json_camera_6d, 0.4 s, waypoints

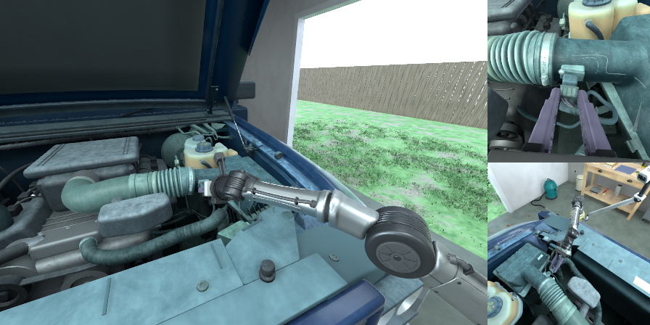R -122 90 659, -45 16 88, 89 3 45, 25. Camera 1442, 0 -92 -40
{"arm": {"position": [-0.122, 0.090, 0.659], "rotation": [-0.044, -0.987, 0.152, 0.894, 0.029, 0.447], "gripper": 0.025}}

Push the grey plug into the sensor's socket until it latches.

{"arm": {"position": [-0.126, 0.086, 0.668], "rotation": [-0.041, -0.988, 0.148, 0.891, 0.031, 0.453], "gripper": 0.000}}
